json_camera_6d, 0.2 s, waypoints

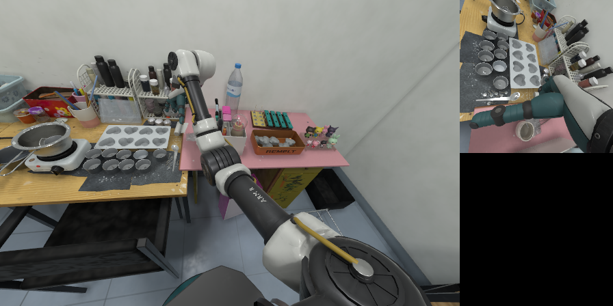R -194 -147 622, -3 75 66, -90 -31 31, 96, tips 95 -23 82, 20 42 63, 4 136 117, -12 103 123, -21 37 55. Base. Head -38 36. Camera 543, 13 -69 -72
{"arm": {"position": [-0.194, -0.147, 0.622], "rotation": [-0.432, 0.588, -0.684, -0.901, -0.306, 0.306], "gripper": 0.096, "thumb": [0.095, -0.023, 0.082], "index": [0.020, 0.042, 0.063], "middle": [0.004, 0.136, 0.117], "ring": [-0.012, 0.103, 0.123], "little": [-0.021, 0.037, 0.055]}, "base": [0.000, 0.000, 0.000], "head": [-0.661, 0.628]}

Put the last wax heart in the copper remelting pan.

{"arm": {"position": [-0.141, -0.167, 0.627], "rotation": [-0.438, 0.582, -0.685, -0.897, -0.330, 0.293], "gripper": 0.096, "thumb": [0.095, -0.023, 0.083], "index": [0.020, 0.041, 0.064], "middle": [0.005, 0.139, 0.114], "ring": [-0.013, 0.099, 0.124], "little": [-0.021, 0.037, 0.055]}, "base": [0.000, 0.000, 0.000], "head": [-0.660, 0.628]}
